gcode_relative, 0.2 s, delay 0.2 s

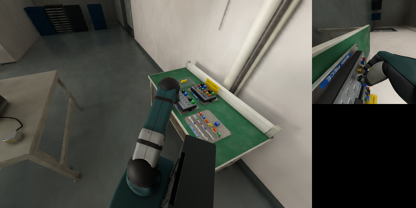R 73 -722 871, -48 -53 -70, 69 -72 8, 2, tips 15 35 125, 15 60 126, 6 44 74. Base. Head -68 46. Camera -30 100 1618, 26 -64 -72, -93 -38 0

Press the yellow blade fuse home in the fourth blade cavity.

G91 G1 X0.9 Y-0.2 Z3.0 A0.0 B0.0 C0.0 S0.4
M100 (index) 0.6 -1.4 -0.4
